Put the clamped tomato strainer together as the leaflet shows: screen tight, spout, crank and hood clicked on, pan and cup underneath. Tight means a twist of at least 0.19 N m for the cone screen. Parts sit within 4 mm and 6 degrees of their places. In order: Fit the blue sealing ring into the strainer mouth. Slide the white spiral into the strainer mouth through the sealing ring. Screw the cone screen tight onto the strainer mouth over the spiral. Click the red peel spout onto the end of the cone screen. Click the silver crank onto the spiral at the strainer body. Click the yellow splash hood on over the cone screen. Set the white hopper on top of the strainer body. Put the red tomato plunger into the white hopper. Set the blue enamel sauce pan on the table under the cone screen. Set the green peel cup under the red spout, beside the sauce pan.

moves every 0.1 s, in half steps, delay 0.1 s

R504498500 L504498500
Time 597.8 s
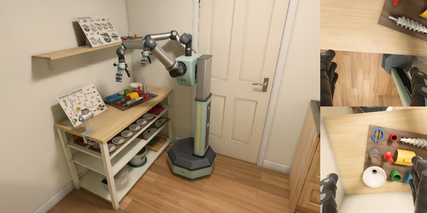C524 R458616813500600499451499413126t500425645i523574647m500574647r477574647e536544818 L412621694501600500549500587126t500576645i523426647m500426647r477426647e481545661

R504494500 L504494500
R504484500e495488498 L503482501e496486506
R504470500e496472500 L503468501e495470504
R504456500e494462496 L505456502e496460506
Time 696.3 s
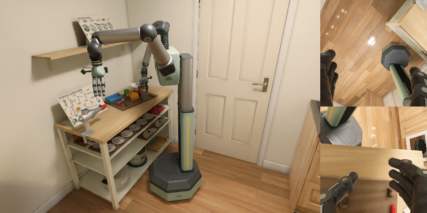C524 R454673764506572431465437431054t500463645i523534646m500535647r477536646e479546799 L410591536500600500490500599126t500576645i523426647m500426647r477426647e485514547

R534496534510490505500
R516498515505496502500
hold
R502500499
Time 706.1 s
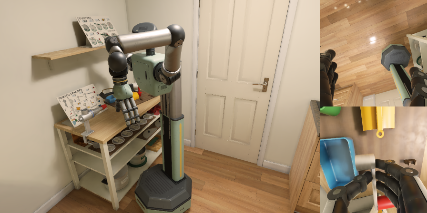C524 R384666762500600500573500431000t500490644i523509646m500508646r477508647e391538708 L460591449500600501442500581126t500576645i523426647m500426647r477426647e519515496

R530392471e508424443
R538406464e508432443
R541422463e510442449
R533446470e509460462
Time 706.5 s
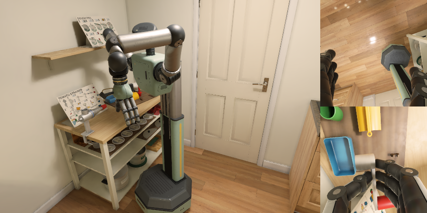C524 R391645755500600501573500431000t500490644i523509646m500508646r477508647e393522696 L460591449500600501442500581126t500576645i523426647m500426647r477426647e519514496

R522468479498500501500
R512486491
hold
hold
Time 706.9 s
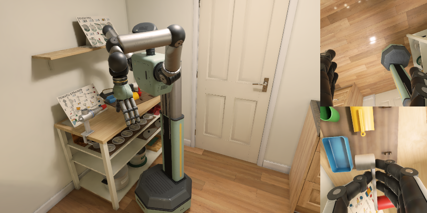C524 R394641752500600500573500431000t500490644i523509646m500508646r477508647e394519693 L460591449500600501442500581126t500576645i523426647m500426647r477426647e519515496

hold
B501500501
B506504508
B515511521
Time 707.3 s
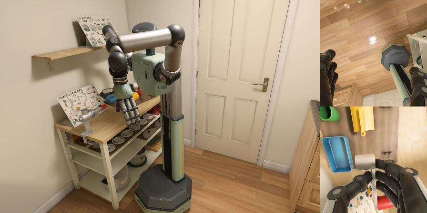C524 R392641751500600500573500432000t500490644i523509646m500508646r477508647e393519691 L461591448500600500441500581126t500576645i523426647m500426647r477426647e519514495

B525518535
B533524547
Rt500533478m500479489r500476486 B541531558
B546535566
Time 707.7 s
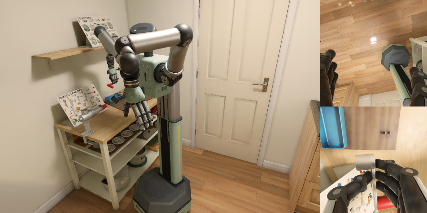C524 R369641719500600500582500443000t500490644i523509646m500508646r477508647e378518659 L479591429500600500430500572126t500576645i523426647m500426647r477426647e531515483

B548538570
B548538570
B547536569
B543534565
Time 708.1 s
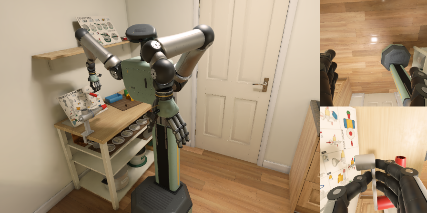C524 R343641662500600500592500462000t500490644i523509646m500508646r477508647e365519607 L513591402500600501416500555126t500576645i523426647m500426647r477426647e552515468

B538529556
B532523545
B522516532
B512510519
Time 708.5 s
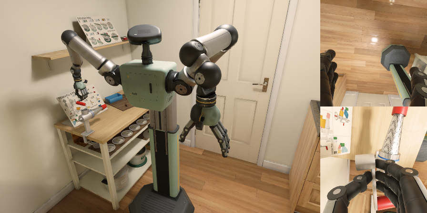C524 R333640623500600501597500476000t500490644i523509646m500508646r477508647e362519572 L539592390500600501409499542126t500576645i523426647m500426647r477426647e568514462

hold
hold
hold
hold
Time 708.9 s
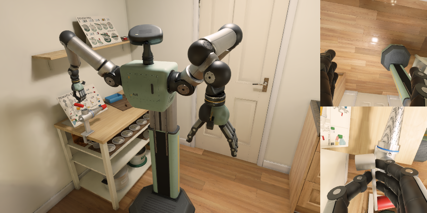C524 R333641622500600500597500477000t500490644i523509646m500508646r477508647e362519570 L541590392500600500409500541126t500576645i523426647m500426647r477426647e569514461

hold
hold
hold
Rt500532479r500475486
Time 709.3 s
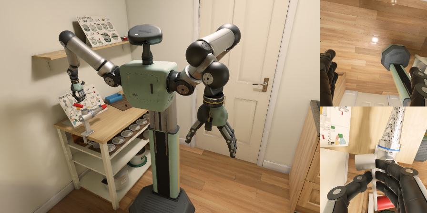C524 R333641620500600500597500477000t500490644i523509646m500508646r477508647e362519569 L541592390500600501409500541126t500576645i523426647m500426647r477426647e568515461

hold
hold
R497500493500512496500
R493502481501526491500
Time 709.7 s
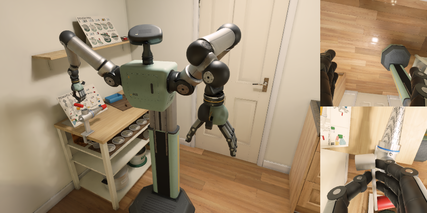C524 R332641621501600500596499473000t500490644i523509646m500508646r477507647e362519569 L541591391500600500409500541126t500576645i523426647m500426647r477426647e568514461

R487502473501538487500
R483504468502550484500
R485506467502554482500
R483508468502554482500
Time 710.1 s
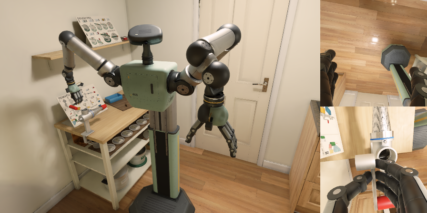C524 R329642613513599499580489442000t500490644i523509646m500508646r477507647e362519570 L541591390500600501409500541126t500576645i523426647m500426647r477426647e568514461

R483508466501556480500
R483508466501556480500
R485510465502554482500
R485514465502554482500
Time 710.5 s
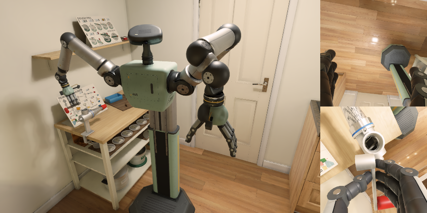C524 R325644605526596492547480414000t500490644i523509646m500508646r477507647e361523577 L541591391500600501409500541126t500576645i523426647m500426647r477426647e568514461

R485522465502556482500
R485534467502554482500t500532480r500474485
R485550467502554482500
R485562467502554482500
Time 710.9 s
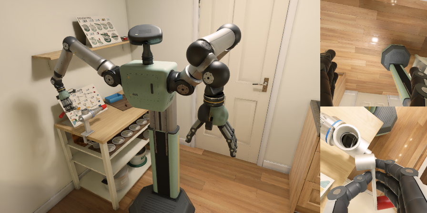C524 R322652597535592481504478403000t500490644i523509646m500508646r477507646e357532587 L541591391500600501409500541126t500576645i523426647m500426647r477426647e568514461

R485572465502554482500
R485576467502554484500
R489576470502554484500
R493568477502550484500
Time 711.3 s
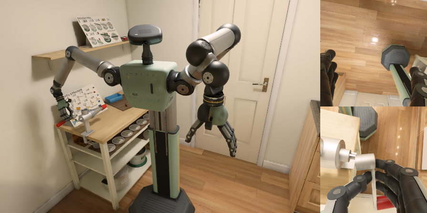C524 R318669590537587467461482410000t500490644i523509646m500508646r477507646e353549598 L540591391500600501409500541126t500576645i523426647m500426647r477426647e568515461

R506544498503532490500
R515520518501514497500
R513504518500506500500
hold
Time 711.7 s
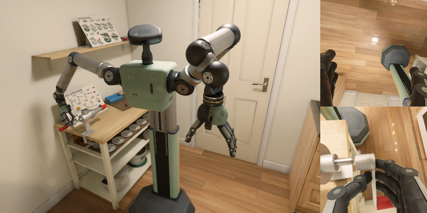C524 R319676591536585462446486417000t500490644i523509646m500508646r477507646e353555602 L541591391500600501409500541126t500576645i523426647m500426647r477426647e568515461

hold
hold
hold
R506498500500498500500
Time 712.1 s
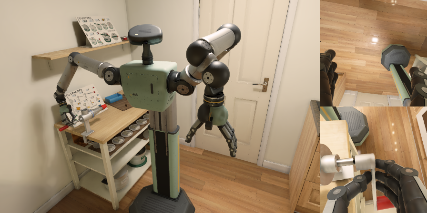C524 R319676591536585462446486417000t500490644i523509646m500508646r477507646e353555602 L540591390500600501409500541126t500576645i523426647m500426647r477426647e568515461

R510500503501496497500
R510500505
R509498507
R508498510
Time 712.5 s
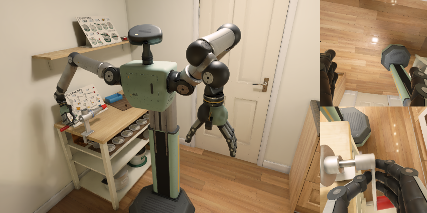C524 R321676592538585463447487416000t500490644i523509646m500508646r477507646e353555601 L540591390500600501409500541126t500576645i523426647m500426647r477426647e568515461

R507498512
R507496512
R508496510
R508498510
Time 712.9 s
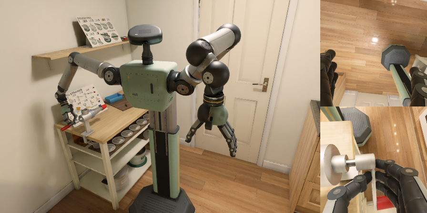C524 R322676594538585463447487416000t500490644i523509646m500508646r477507646e354555602 L540591391500600501409500541126t500576645i523426647m500426647r477426647e568514461

R507498512
R507496512
R508496510
R507498508
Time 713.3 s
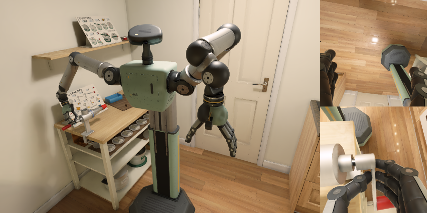C524 R323676596538585463447487416000t500490644i523509646m500508646r477507646e354555603 L540591391500600501409500541126t500576645i523426647m500426647r477426647e568515461

Re495500493
R504498505t500531481i500478488r500474484
hold
hold
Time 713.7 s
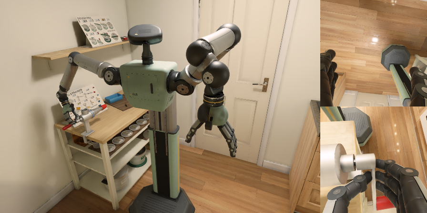C524 R323676596538585463447487416000t500490644i523509646m500508646r477507646e354555602 L540591390500600501409500541126t500576645i523426647m500426647r477426647e569514461

R507498506500498500500
R507498508498494501500
R509498512499490503500
R510496515499490503500
R513496517498490501500i500475487m500479488r500476485
